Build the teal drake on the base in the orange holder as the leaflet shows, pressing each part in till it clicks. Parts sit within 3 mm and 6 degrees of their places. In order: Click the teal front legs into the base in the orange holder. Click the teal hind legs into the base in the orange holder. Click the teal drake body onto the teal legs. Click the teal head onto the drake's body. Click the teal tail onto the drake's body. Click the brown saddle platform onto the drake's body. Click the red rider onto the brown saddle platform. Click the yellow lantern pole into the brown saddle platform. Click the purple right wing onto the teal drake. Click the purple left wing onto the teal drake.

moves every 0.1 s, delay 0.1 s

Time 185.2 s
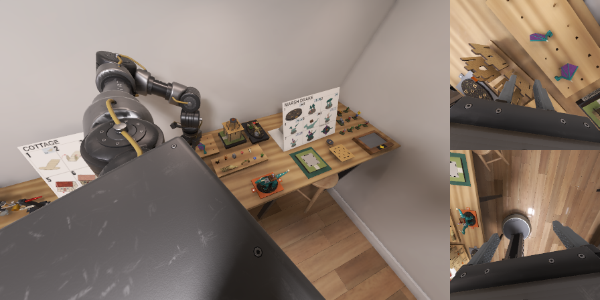C553 R633580251500600500564500423110e625499190 L447656366480598492541516590036e412556365 E550553

L428507507507458512500
L430509506508459512500
L436511505509464512500
L445513503508471511500
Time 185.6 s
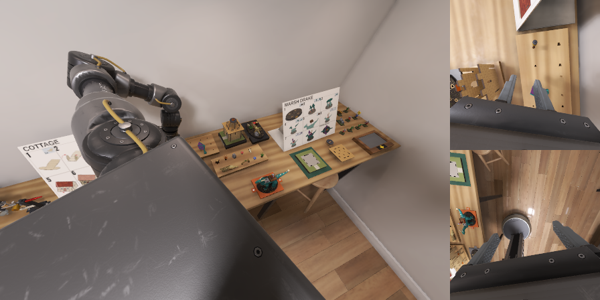C553 R633580251500600500564500423110e625499190 L420660368470595488485508598036e402553357 E550553

L458513502506479508500
L471512502504487505500
L483509501502494502500
L492507500
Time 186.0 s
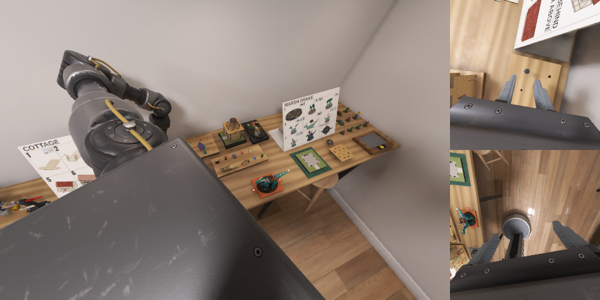C553 R633580251500600500564500423110e625499190 L407665369465593486464500593036e400553356 E550553

hold
hold
hold
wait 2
L499501500
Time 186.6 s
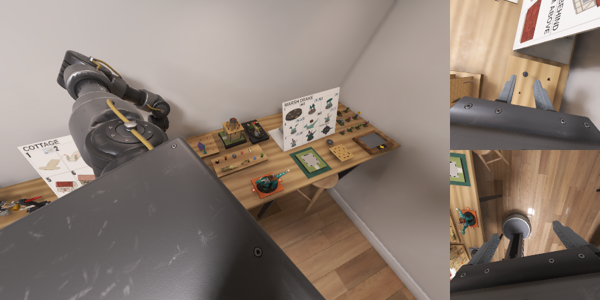C553 R633580251500600500564500423110e625499190 L406666369465593486463500593036e400553356 E550553

L498503499
L497507498
L497511498
L495516498
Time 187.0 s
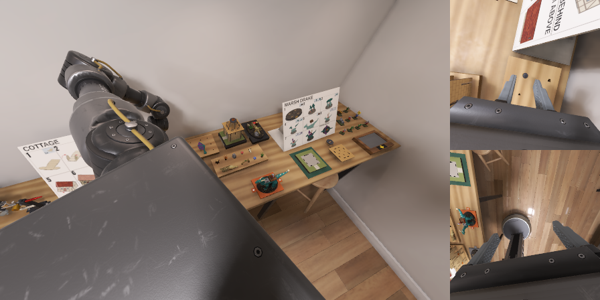C553 R633580251500600500564500423110e625499190 L404668368465593486463500593036e401554357 E550553

L494518498500501500500
L494516498
L496513498
L497508498
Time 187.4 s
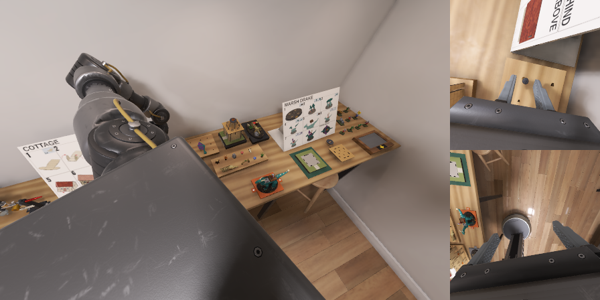C553 R633580251500600500564500423110e625499190 L402675367465593486464500593036e404556359 E550553

L498504499
L499502499
hold
hold
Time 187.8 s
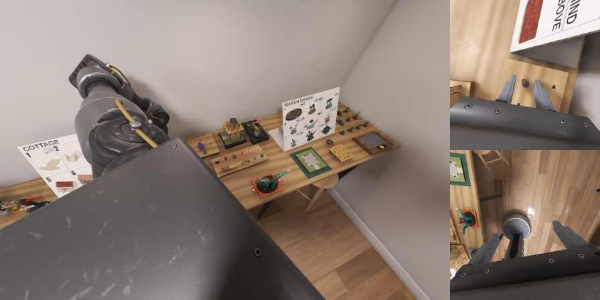C553 R633580251500600500564500423110e625499190 L402676367465593486464500593036e405557360 E550553

hold
L500499500500500500464
hold
hold
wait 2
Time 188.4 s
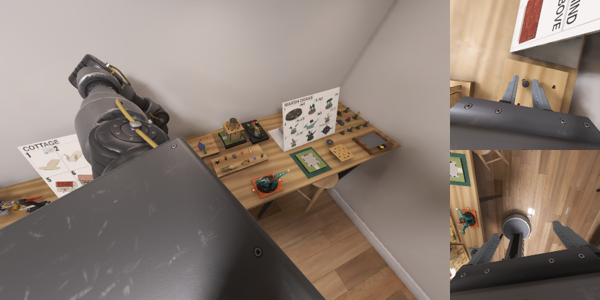C553 R633580251500600500564500423110e625499190 L402676367465593486464500593013e404557360 E550553

hold
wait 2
L500498500
L500494500
L501485500
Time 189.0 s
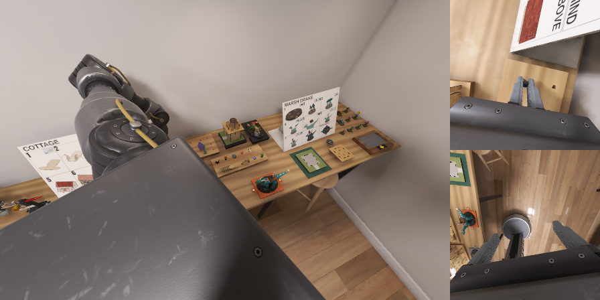C553 R633580251500600500564500423110e625499190 L402676367465593486464500593010e404556359 E550553

L503476501
L509465504500503499500
L517459506498506498500
L529457510496513495500
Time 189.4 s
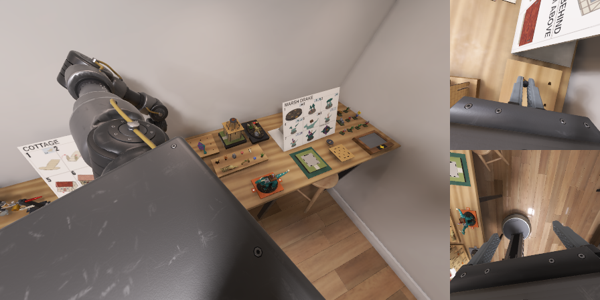C553 R633580251500600500564500423110e625499190 L404665368466593487466501594010e398551354 E550553

L541460514495519493500
L553469517494525491500
L561476518493529490500
L566484518494533490500
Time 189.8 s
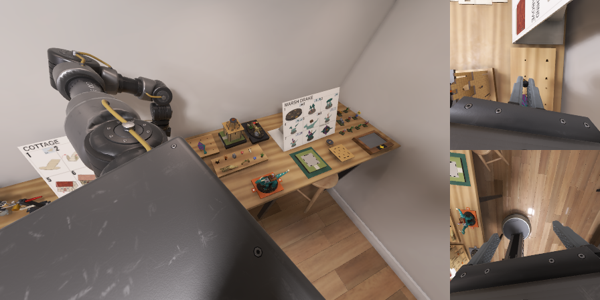C553 R633580251500600500564500423110e625499190 L421650374472595489494509599010e400551356 E550553

L569488516494535489500
L571492512495537489500
L571493508496538488500
L570493504498538489500e532504520
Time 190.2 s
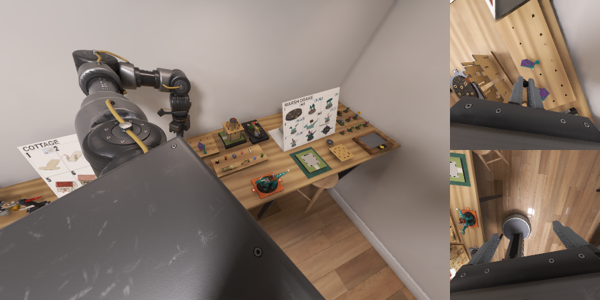C553 R633580251500600500564500423110e625499190 L448646380482598493543514589010e412554365 E550553

L571493502499539489500e536502520
L571493498500539489500
L570493494501540490500
L569493489503540490500e538498515
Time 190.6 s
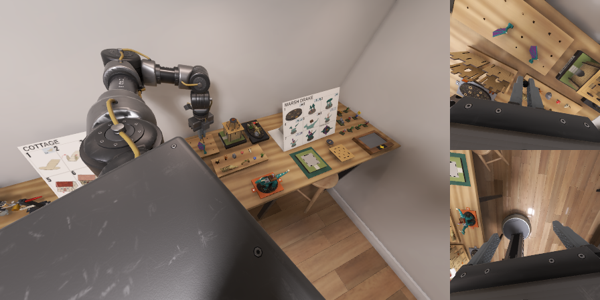C553 R633580251500600500564500423110e625499190 L477643380495600498585505553010e427555372 E550553

L569493485504540491500e541496514
L567492482505539491500e543497512
L567492478506539492500e545501510
L565493475507539492500e546500508
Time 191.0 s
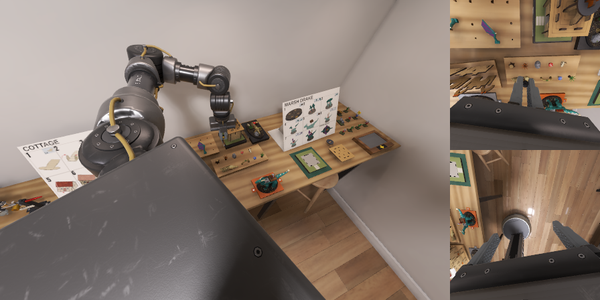C553 R633580251500600500564500423110e625499190 L504640374507600503600493500010e444554377 E550553

L564493471509539493500
L561493468510537494500
L561493464511537494500
L559497461511536495500
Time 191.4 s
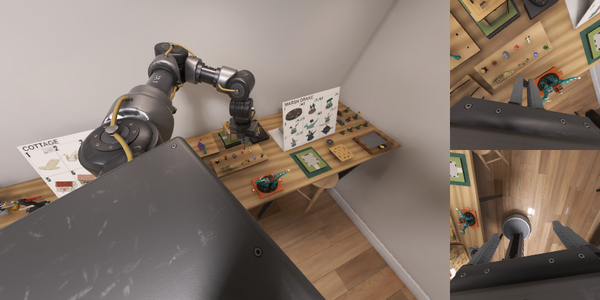C553 R633580251500600500564500423110e624499190 L530637362519598509585488448010e466554379 E550553

L555502460512534495500
L551509460512531496500e558510489
L545518463511526496500e552515486
L536526469508520497500e542519485
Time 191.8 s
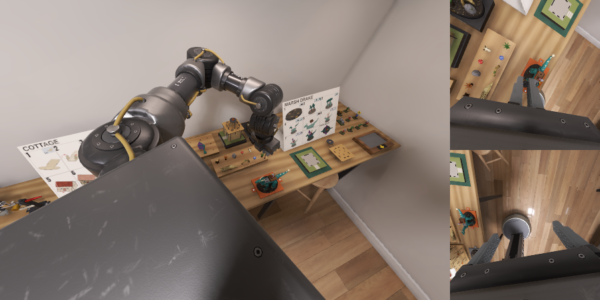C553 R633580251500600500564500423110e624499190 L551639346530594513551495414010e489559375 E550553

L526532475506514498500e531527485
L516533484503507499500
L508530491501503499500
L503522497e499522495
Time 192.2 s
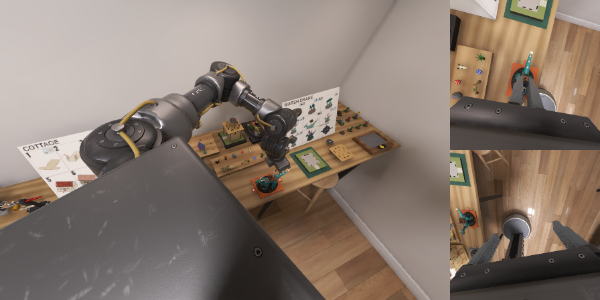C553 R633580251500600500564500423110e624499190 L561650338534593514536501407010e497566371 E550553

L500514500
L500507500
L499504500
L500502500
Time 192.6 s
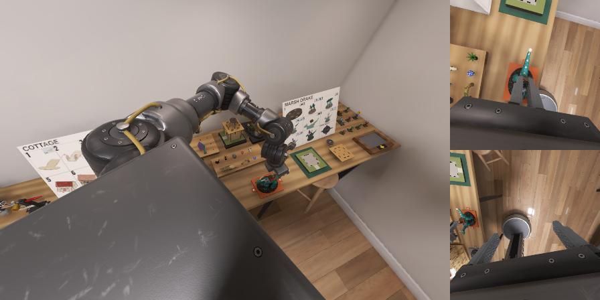C553 R633580251500600500564500423110e625499190 L562657336535593514535501406010e497573369 E550553

hold
hold
hold
L499501500
L499502500501500500500
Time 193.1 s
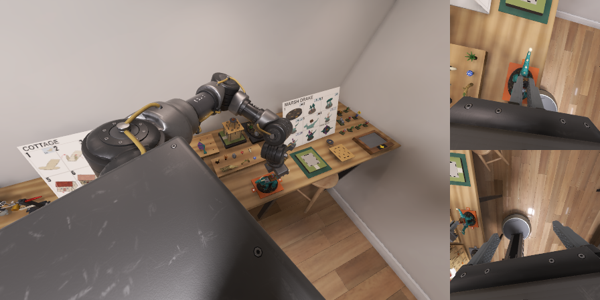C553 R633580251500600500564500423110e625499190 L562657337535593514535501407010e497573369 E550553

L500504500
L500504500
L500506500
L500507500
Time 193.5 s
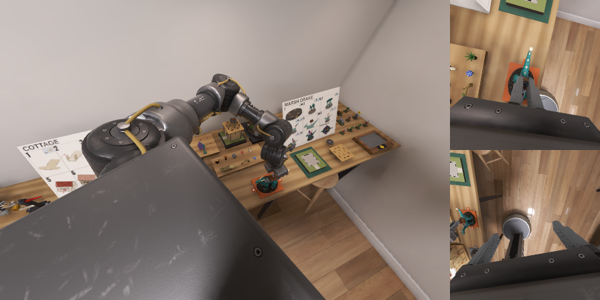C553 R633580251500600500564500423110e624499190 L562659337535593515535502407010e497574369 E550553

L500509500500500501500
L500509500
L499512500499500501500
L499515500
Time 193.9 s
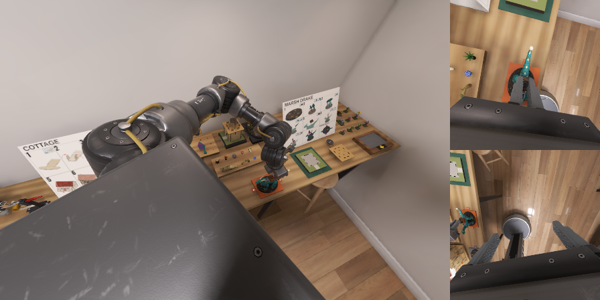C553 R633580251500600500564500423110e625499191 L563660337535592515536502407010e498576369 E550553

L499515501499500502500
L499514501
L499510501
L499505500499500502500
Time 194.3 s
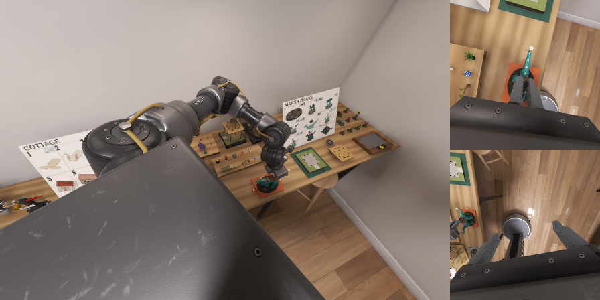C553 R633580251500600500564500423110e625499191 L563661337535592515536502407010e498576369 E550553

L499502500
L499500500500500501500
L499499500500500500500
hold
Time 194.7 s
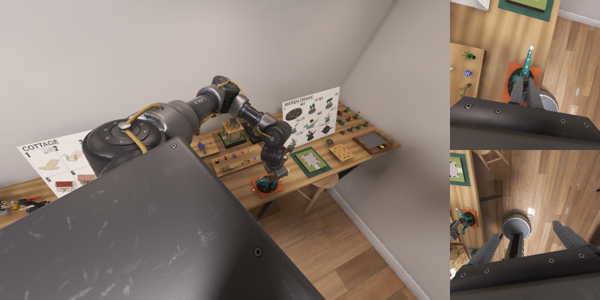C553 R633580251500600500564500423110e624499190 L562660337534593515536501407010e497576369 E550553

hold
hold
hold
L500499500500500500520
hold
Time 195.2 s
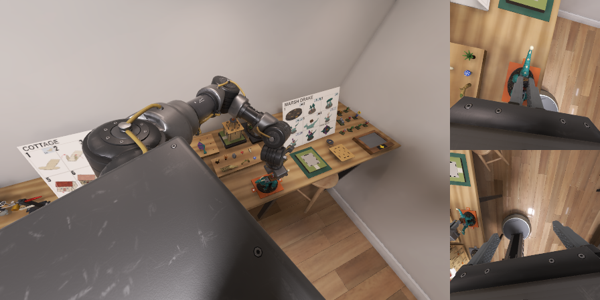C553 R633580251500600500564500423110e624499190 L562660337534593515536501407010e497576369 E550553

hold
hold
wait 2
L499498500
L497494499
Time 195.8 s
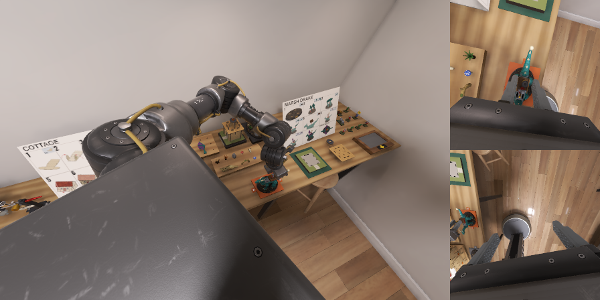C553 R633580251500600500564500423110e624499190 L562660337535593515536501407030e497575369 E550553

L492486499
L486478498499500501500
L475473501498498504500
L464470504496496506500e488466510
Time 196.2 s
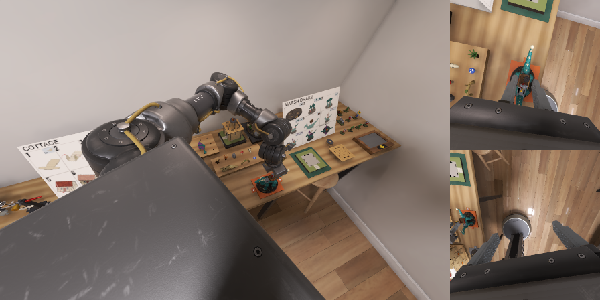C553 R633580251500600500564500423110e624499190 L558654336534593514536501407030e495570371 E550553

L450476510494493510500e479460513
L440484516493491514500e471458515
L432493522492489517500e462468513
L429499525492487518500e460475509
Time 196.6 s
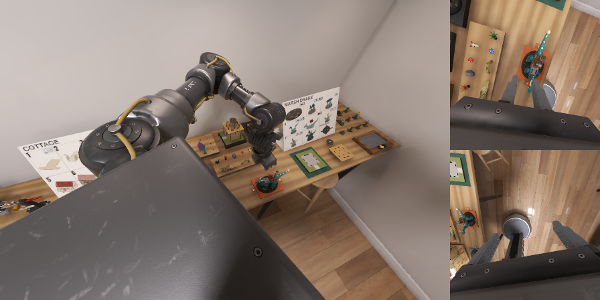C553 R633580251500600500564500423110e624499190 L538645341519598509545500411030e484555377 E550553

L426504527494486519500e459482508
L426505528496487519500e460489506
L427506528498487519500e462495504
L427506529500487519500e467492502
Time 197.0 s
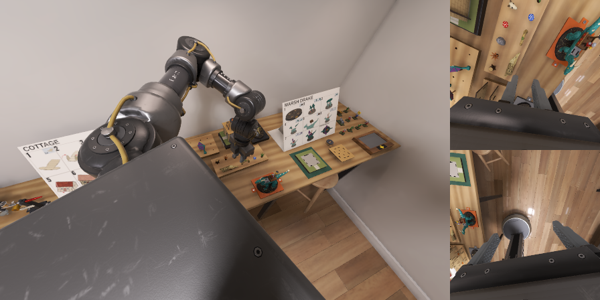C553 R633580251500600500564500423110e625499190 L509647352493600503560506420030e467550379 E550553

L428505529502488518500e470491501
L427505529504488517500e471495499
L429506529506488516500
L429508530508488516500
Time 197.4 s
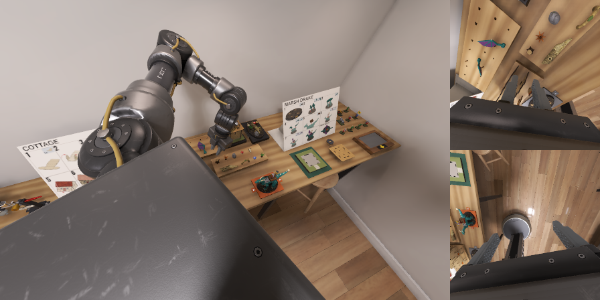C553 R633580251500600500564500423110e624499190 L480648363470595503569524432030e454548379 E550553

L431513529509489515500
L435517527510489514500
L444523523509491511500
L454527520508493509500
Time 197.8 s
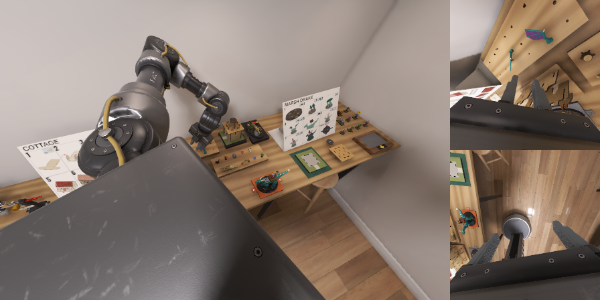C553 R633580251500600500564500423110e625499190 L454654374451587507572545448030e445554378 E550553

L468528514506496506500
L480525509504498503500
L491517504502499501500
L496510502
